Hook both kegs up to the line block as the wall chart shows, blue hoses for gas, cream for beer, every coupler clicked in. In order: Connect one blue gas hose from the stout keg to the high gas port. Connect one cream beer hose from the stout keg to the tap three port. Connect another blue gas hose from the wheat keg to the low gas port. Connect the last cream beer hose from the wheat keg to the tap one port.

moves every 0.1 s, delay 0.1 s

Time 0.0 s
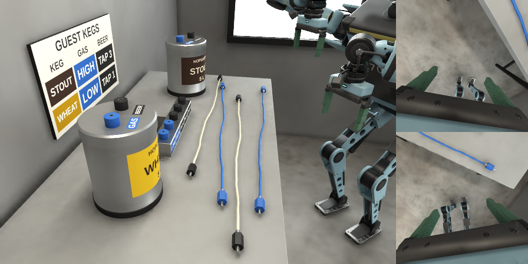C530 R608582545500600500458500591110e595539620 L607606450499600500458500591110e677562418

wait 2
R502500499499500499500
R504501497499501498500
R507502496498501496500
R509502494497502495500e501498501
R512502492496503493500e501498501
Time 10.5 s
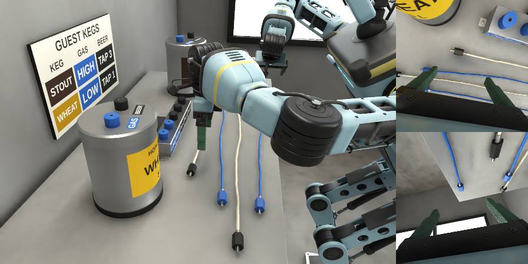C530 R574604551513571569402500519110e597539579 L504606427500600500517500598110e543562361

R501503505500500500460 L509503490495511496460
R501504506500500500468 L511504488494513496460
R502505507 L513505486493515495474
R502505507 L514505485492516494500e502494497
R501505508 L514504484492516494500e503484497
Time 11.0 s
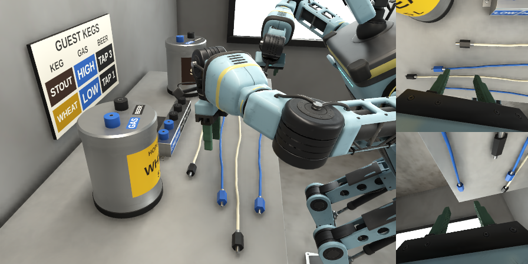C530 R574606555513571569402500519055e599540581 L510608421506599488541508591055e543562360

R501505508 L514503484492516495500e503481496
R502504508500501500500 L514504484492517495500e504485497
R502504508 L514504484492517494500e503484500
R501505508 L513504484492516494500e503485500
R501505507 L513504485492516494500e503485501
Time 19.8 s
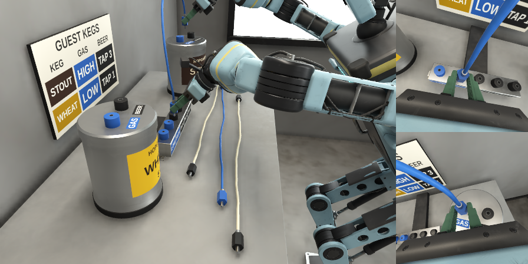C530 R487558569431571513519500598024e595546581 L480603468431571513519500598024e539551387

R489511497 L490508502501500500500
R489511497e494500495 L490509502
R492511498 L493510501
R496510498 L496509500500500501500
R498509499 L498508500
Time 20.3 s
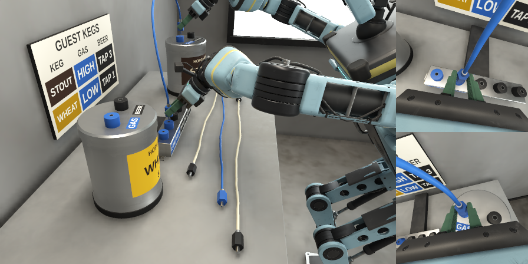C530 R482564568431571513519500598024e592547579 L476608468431571514519499598024e538555389

R499509500 L499509500
R500507500 L500507500
R500507500 L500506500
hold
hold
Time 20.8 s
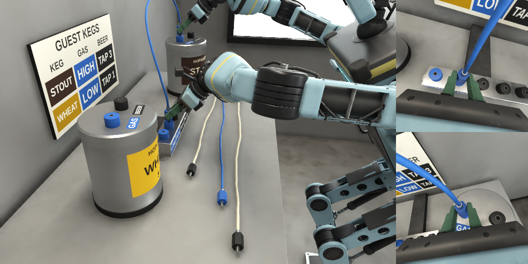C530 R482567567430570514519500598024e592549580 L475610468430570514519499598024e538557389

hold
R500502500500500499500
hold
hold
hold
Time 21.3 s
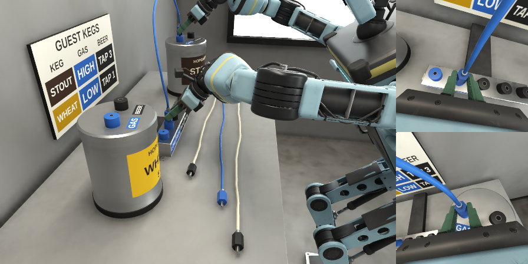C530 R482567567430570514519500598024e592549579 L475611468430570514519499598024e538557389

hold
R500503500 L500503500
R500507500 L500506500
R500511500 L500510500e500501501
R500515500 L499514500
R500517500 L499516500
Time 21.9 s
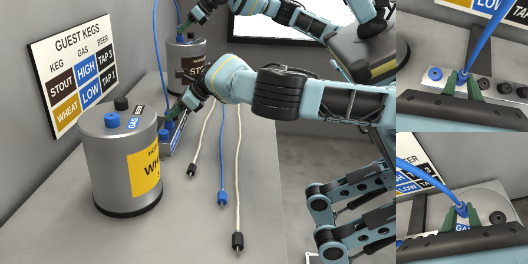C530 R482568567429569514519500598024e592550580 L475612468429569514519499598024e538557389

R500519500 L499517500
R500519500 L499515500
hold
hold
hold
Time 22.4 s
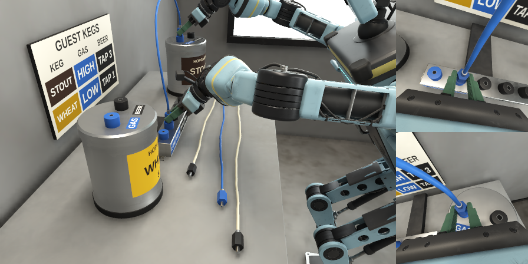C530 R482569567428568514519500598024e593551581 L475613468429569515519499598024e538558389

hold
R500510500 L499509500
R500504500 L499503500
R500501500 L499500500
R500499500 L500498500
hold
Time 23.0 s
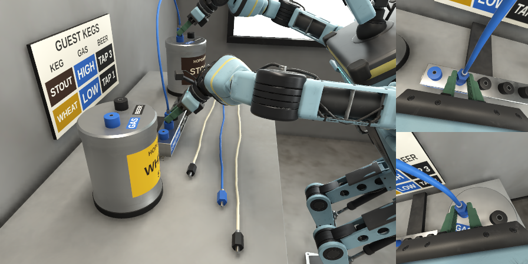C530 R482569567430570514519500598024e592550580 L475613468430570514519499598024e538558389

hold
R501500500 L500499500
R501501500 L500500500
hold
hold
